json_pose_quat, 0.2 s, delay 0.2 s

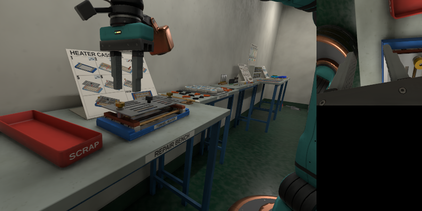R 221 594 169, -1 0 -100, 80 60 0, 44. Camera -136 673 217, 89 -39 -25, -40 -92 3
{"arm": {"position": [0.221, 0.594, 0.169], "rotation": [0.004, -0.448, -0.894, 0.000], "gripper": 0.044}}

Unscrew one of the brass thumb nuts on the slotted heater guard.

{"arm": {"position": [0.321, 0.593, 0.145], "rotation": [0.000, -0.662, -0.749, -0.001]}}
